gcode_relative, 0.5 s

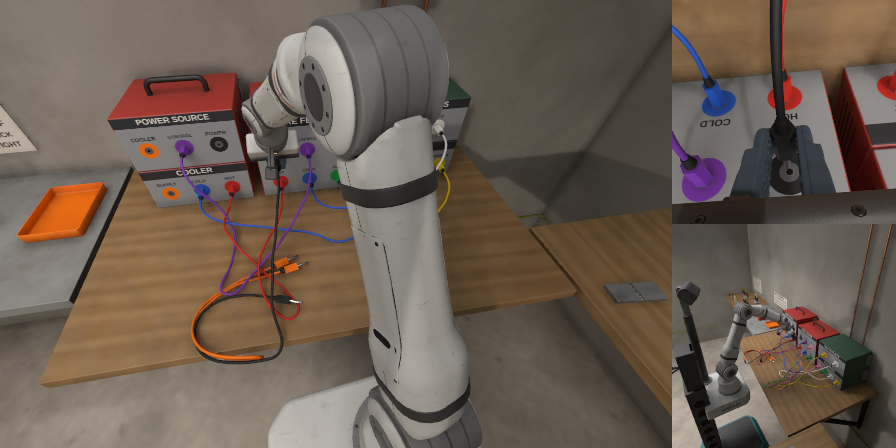R 668 111 158, 50 -4 -87, 8 100 0, 18. Base. Head -15 47. Camera 1 130 624, 66 -17 -73, -25 -97 0

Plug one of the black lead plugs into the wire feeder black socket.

G91 G1 X34.2 Y-2.7 Z-0.1 A-0.1 B0.0 C0.3 S0.0
